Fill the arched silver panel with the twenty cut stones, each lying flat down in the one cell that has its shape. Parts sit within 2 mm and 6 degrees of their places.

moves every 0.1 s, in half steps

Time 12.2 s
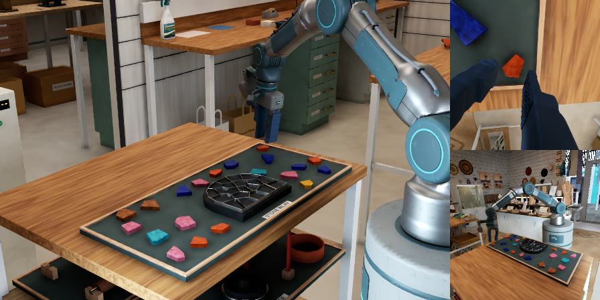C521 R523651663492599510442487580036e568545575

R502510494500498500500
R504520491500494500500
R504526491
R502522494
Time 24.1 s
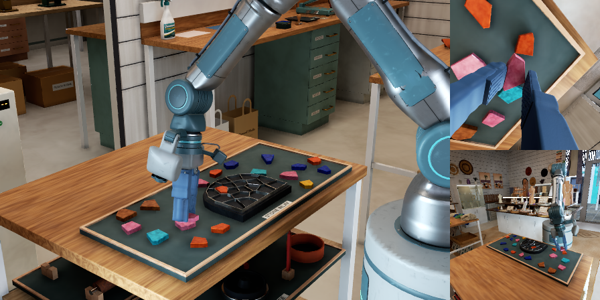C521 R476647522494597475484474405026e547518515

R541502585500388498500
R541502586500388498500
R541502589502388498500
R539502591503388499500
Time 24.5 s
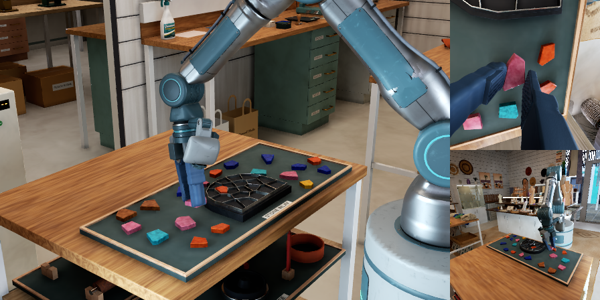C521 R484647541514596477556473422026e543523524

R538500591504388498500
R538502592503388497500
R535502588503390498500
R529508577504406498500
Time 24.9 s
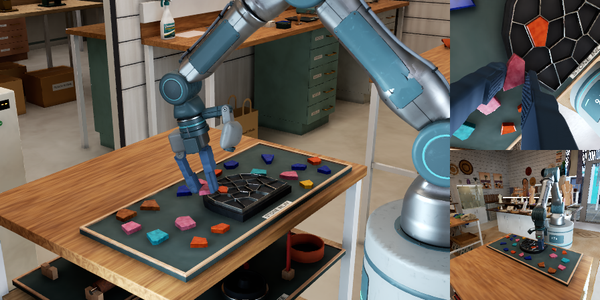C521 R491647560526596494595473484026e543525528

R523514558504428501500
R513514531504456500500
R506506510
hold
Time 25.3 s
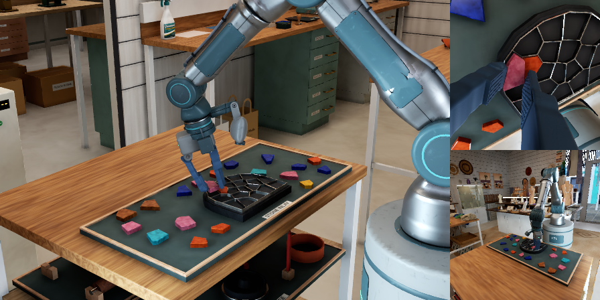C521 R494649568527596505595473517026e543525529

R500500498
hold
R500504496
R503512492498500502500
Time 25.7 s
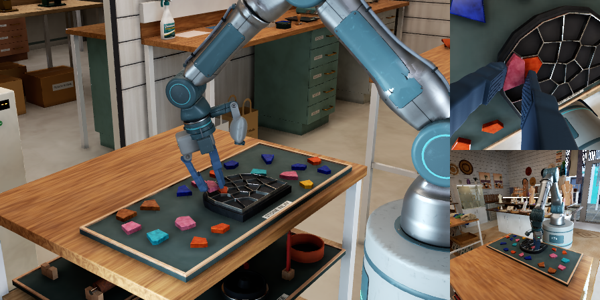C521 R494649568527596505595473516026e543525529

R505516492
R505514494
R502510496
hold
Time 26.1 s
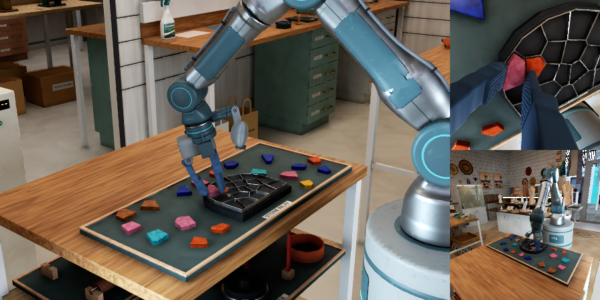C521 R494652567526596504595474517026e543526529

R502504496
R502504496
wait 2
R502504496500502500510
R502504496500502500506
R502502496500500500500
